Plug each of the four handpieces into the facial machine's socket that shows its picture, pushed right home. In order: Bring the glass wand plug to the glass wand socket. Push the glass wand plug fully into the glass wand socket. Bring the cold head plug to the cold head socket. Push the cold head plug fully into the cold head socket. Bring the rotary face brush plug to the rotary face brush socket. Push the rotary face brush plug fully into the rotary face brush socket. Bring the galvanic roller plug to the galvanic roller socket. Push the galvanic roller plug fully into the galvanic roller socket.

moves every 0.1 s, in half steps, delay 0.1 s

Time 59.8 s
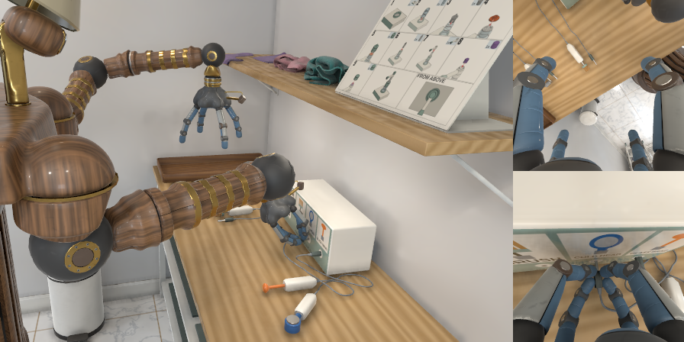C520 R545675575563577497457532416019t500482676i517500675m503520676r480497676e511586479 L464603624500600500549500413196t500610679i610500679m500390679r390500679e362551615

hold
hold
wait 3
R501496496
hold
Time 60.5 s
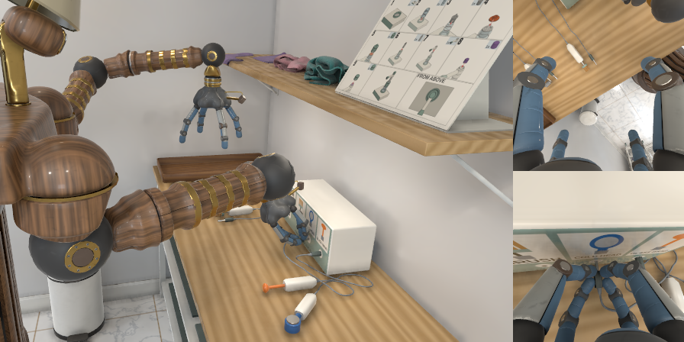C520 R545675575563577497457533416019t500482676i517500675m503520676r480497676e511586479 L464603624500600500549500413196t500610679i610500679m500390679r390500679e362551615

hold
hold
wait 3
R496504495509496489500t500499501i501500501m497498500r503503499
R494510494517490480500t500498501i503500501m497499500r501503500
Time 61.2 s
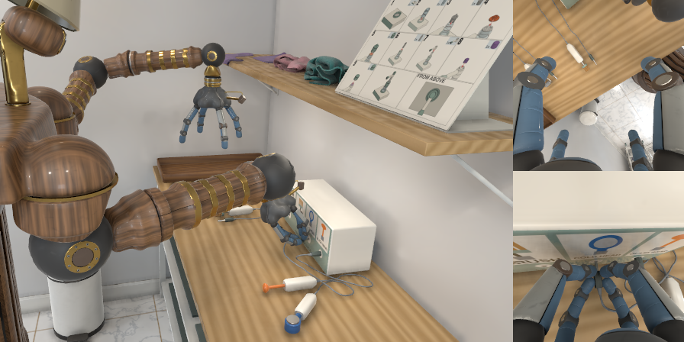C520 R546675575564577498457534416019t500482676i517500675m503520676r480497677e511585479 L464603624500600500549500413196t500610679i610500679m500390679r390500679e362551615

R493510492520488477500t500497501i504500501m497500500r500503500
R493512490521486479500t500497501i504500501m497501500
R491512492517488482500i503500501r499503500e507498489
R492508494512490486500m498501501e503504497
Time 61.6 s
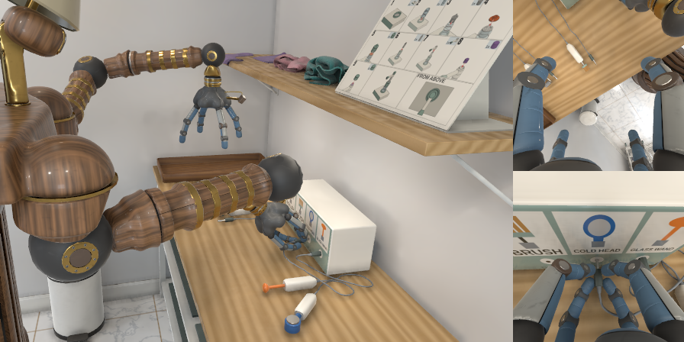C520 R544677574575564515472552419023t500479677i521500676m501522677r480499677e515584474 L465603624500600500549500413196t500610679i610500679m500390679r390500679e362551615

R492502496507494489500i501500501r499501501e500506500
R496502493506496492500t500499501i501500501
R497496497505498488500i501500501
R499490496504500486500t500500501i501500501m500500501r500500501
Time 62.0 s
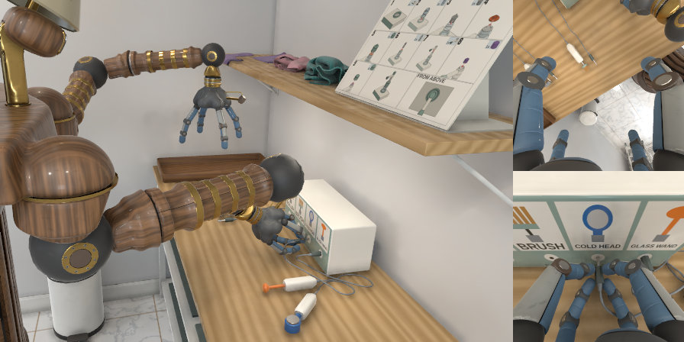C520 R543678574580556522481559421025t500478678i523500677m500523678r478500678e516584473 L464603624500600500549500413196t500610679i610500679m500390679r390500679e362551615

R497492497503500491500t500504501i495500501m500497501r503500501
Ri492500501
Rt500505500i496500500m500495500r505500500
Rt500505500i495500500m500500499r501500500
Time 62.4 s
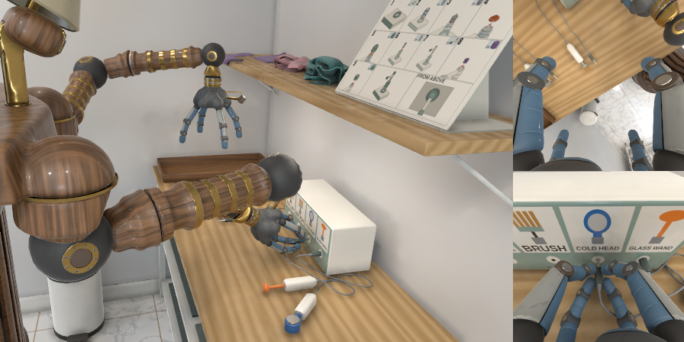C520 R543677574583551523484561422021t500481679i518500679m500521679r480500679e515584474 L464603624500600500549500413196t500610679i610500679m500390679r390500679e362551615

Rt500502499i498500499m500496498r504500498
Rt500504498i494500497m500492497r508500497
R499498498499500498500t500512493i482500490m500479490r520500490
R499498498501500496500t500519488i473500482m499471482r529501482
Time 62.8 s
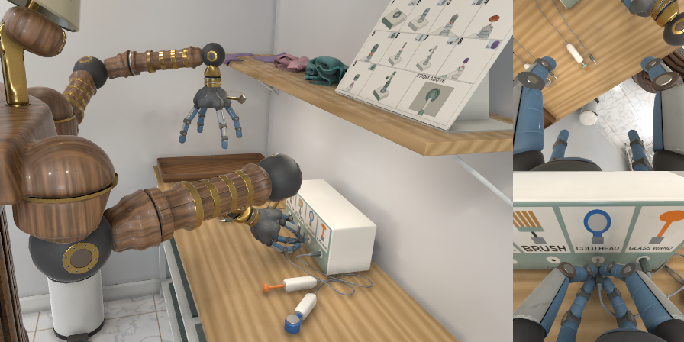C520 R543677574583551523484561422016t500484678i517500679m501519679r482499679e515584475 L464603624500600500549500413196t500610679i610500679m500390679r390500679e362551615

R501500497502500493500t500520487i471500480m499470480r530501479
R501500497502500493500t500519488
R502500499502500493500r529501480
R502500499503500495500
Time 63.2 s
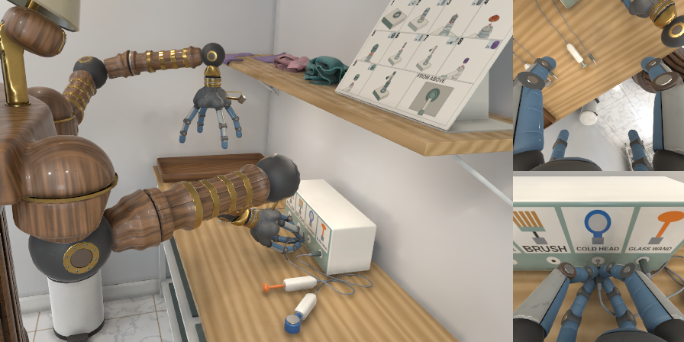C520 R544677574585547524487562423012t500485678i515500678m501517678r484499678e514585476 L464603624500600500549500413196t500610679i610500679m500390679r390500679e362551615

R506500500501500497500t500520487i470500479m499469479r531501479
R511500501t500523485i467500476m499466476r534501475
R515498502t500525483i463500472m499462472r538501472
R518500503t500526481i462500470m499461470r539501469
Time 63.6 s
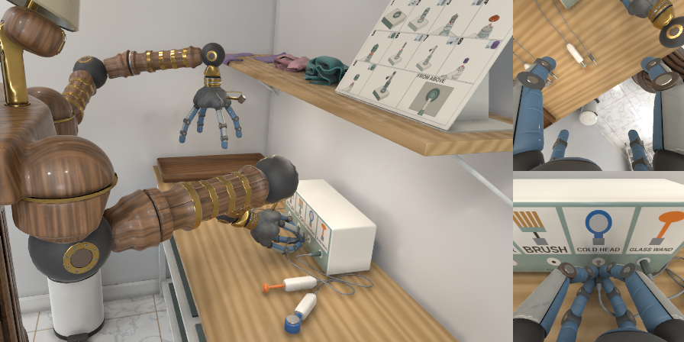C520 R544677575586545524488563423011t500486677i515500678m501517678r484499678e513586477 L464603624500600500549500413196t500610679i610500679m500390679r390500679e362551615

R517500501t500526482r539501470
R517500501
R521500502
R524500503
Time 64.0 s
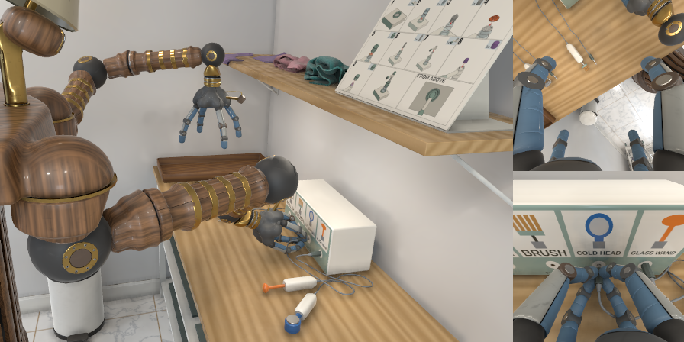C520 R546677576586545524488563423011t500487677i514501677m501517678r484499678e513587476 L464603624500600500549500413196t500610679i610500679m500390679r390500679e362551615

R528502504
R526502502
R519502500
R519502500
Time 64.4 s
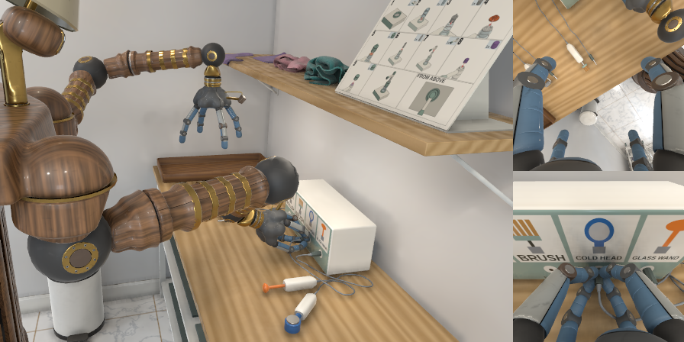C520 R549677576586545524488563423011t500487677i514501677m501517678r484499678e514587476 L464603624500600500549500413196t500610679i610500679m500390679r390500679e362551615

hold
hold
R515502500
R510502499
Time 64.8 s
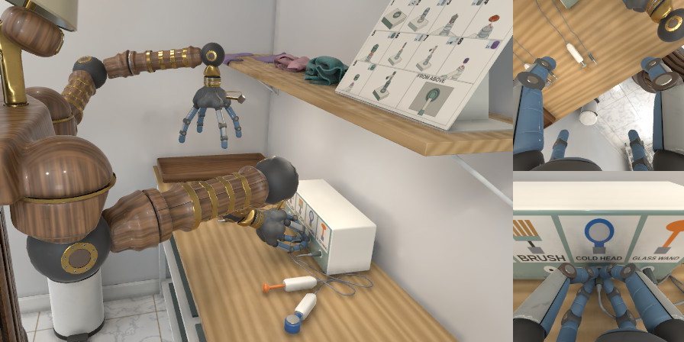C520 R549676576586545524488563423011t500487677i514501677m501517678r484498678e514587476 L464603624500600500549500413196t500610679i610500679m500390679r390500679e362552615

hold
R510502499
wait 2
R506498498t500520485i468499475m499466474r534502474
R499494498t500501495i490499490m499488489r511502489
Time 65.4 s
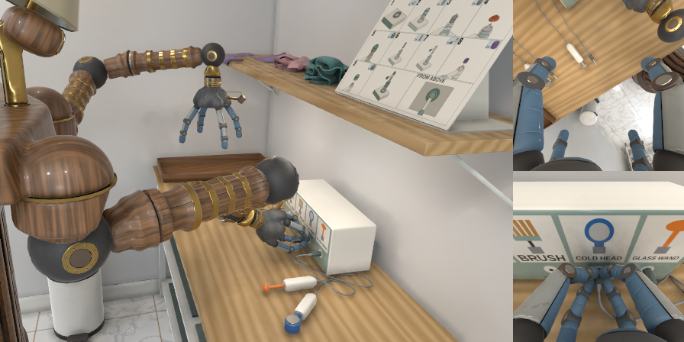C520 R549676576586545524489563423011t500487677i514501677m501517678r484498678e514587476 L464603624500600500549500413196t500610679i610500679m500390679r390500679e362551615

R490490495t500479501i518499500m499515499r484502499
R479482492t500472503i528499503m499525502r474502502
R454464485t500471504i533499505m499528503r472502503
R437454480t500486502i518500503m500519503r482501503
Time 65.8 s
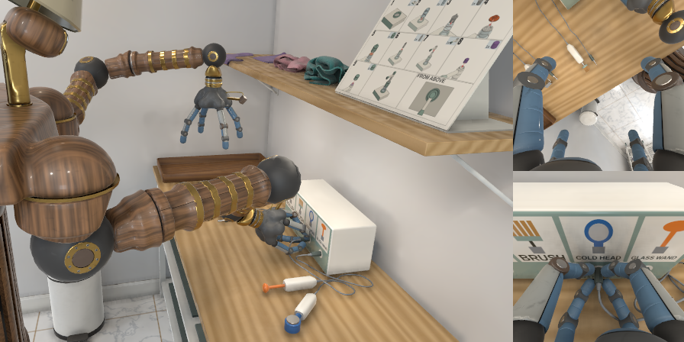C520 R547675576586545524488563423037t500470677i526500676m500527676r473500676e514585476 L465604624500600500548500413196t500610679i610500679m500390679r390500679e362551615

R433452479t500496500m500506500r494500500e490468509
R438456482t500501500i499500500m500500501e486470515
R462474487i499500500m500498500
R487494493
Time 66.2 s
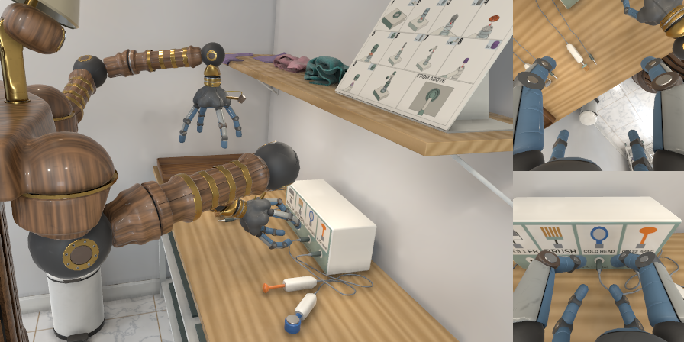C520 R533665572586545525489563424068t500456679i544500679m500544679r457500679e513577476 L464603624500600500549500413196t500610679i610500679m500390679r390500679e362550615

hold
hold
hold
B501505500
